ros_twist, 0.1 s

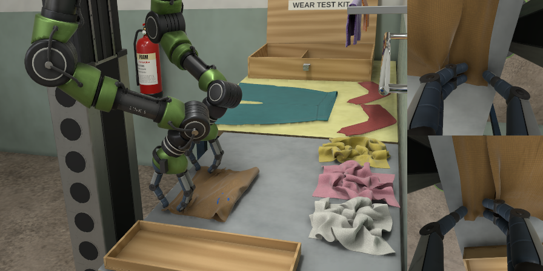R 163 -137 819, 0 0 -100, 100 -1 0, 26, tips 0 -22 145, 12 21 147, -12 21 147. L 166 104 818, 0 0 -100, -100 1 0, 26, tips 0 22 146, 12 -21 146, -12 -21 147. Base. Camera 628 -1185 1405, -32 89 -34, 95 32 -5

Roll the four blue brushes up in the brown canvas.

right_twist: {linear: {x: 0.000, y: 0.000, z: -0.015}, angular: {x: 0.00, y: 0.00, z: 0.00}}
right_gripper: {position: 0.026}
right_thumb: {thumb_x: 0.000, thumb_y: 0.000, thumb_z: 0.000}
right_index: {index_x: 0.000, index_y: 0.000, index_z: 0.000}
right_middle: {middle_x: 0.000, middle_y: 0.000, middle_z: 0.000}
left_twist: {linear: {x: 0.001, y: 0.000, z: -0.011}, angular: {x: 0.00, y: 0.00, z: 0.00}}
left_gripper: {position: 0.026}
left_thumb: {thumb_x: 0.000, thumb_y: 0.000, thumb_z: 0.000}
left_index: {index_x: 0.000, index_y: 0.000, index_z: 0.000}
left_middle: {middle_x: 0.000, middle_y: 0.000, middle_z: 0.000}
cmd_vel: {linear: {x: 0.000, y: 0.000}, angular: {z: 0.00}}
